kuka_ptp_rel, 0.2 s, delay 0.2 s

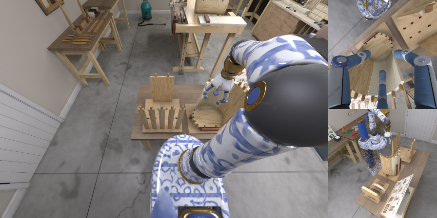R joints 23 -2 3 116 0 65 -44, 374 -117 397, 0 0 -100, 92 40 0, 58, tips 0 -37 147, 32 18 147, -32 19 147. Torso joints 581. Base. Head 0 58. Camera 9 151 861, 53 0 -85, 0 -100 0

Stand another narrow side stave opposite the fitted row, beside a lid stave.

PTP_REL {A1 -3.92, A2 -0.52, A3 5.35, A4 2.49, A5 0.50, A6 -2.44, A7 16.82}
GRIP(58.4)
